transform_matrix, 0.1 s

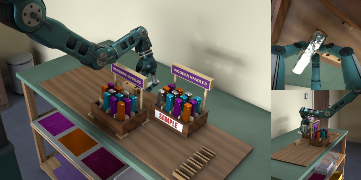R 597 6 107, 0 12 -99, -3 99 12, 26, tips 0 -32 153, 14 8 149, -13 7 152. Base. Camera -260 -766 834, 60 58 -55, 70 -71 2
matrix: -0.999 -0.033 -0.003 0.597 -0.033 0.992 0.123 0.006 -0.001 0.123 -0.992 0.107; gripper: 0.026; thumb: 0.000 -0.032 0.153; index: 0.014 0.008 0.149; middle: -0.013 0.007 0.152
base: 0.000 0.000 0.000

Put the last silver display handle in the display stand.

matrix: -0.999 -0.033 -0.003 0.597 -0.033 0.992 0.123 0.006 -0.001 0.123 -0.992 0.117; gripper: 0.011; thumb: 0.000 -0.015 0.146; index: 0.015 0.000 0.148; middle: -0.005 -0.005 0.146
